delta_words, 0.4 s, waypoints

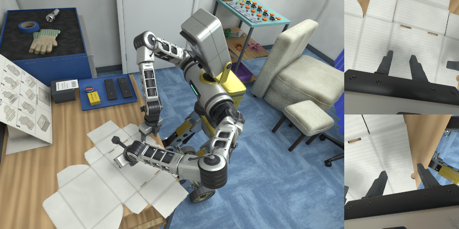R -26 866 628, -4 100 -5, 68 7 73, 70. L -136 850 496, -37 87 34, 68 0 73, 40. Base. Camera 902, 8 73 68, 99 -10 0

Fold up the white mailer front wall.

R right 0 L left 1 down 3 away 1 tipaway 0 B500500500
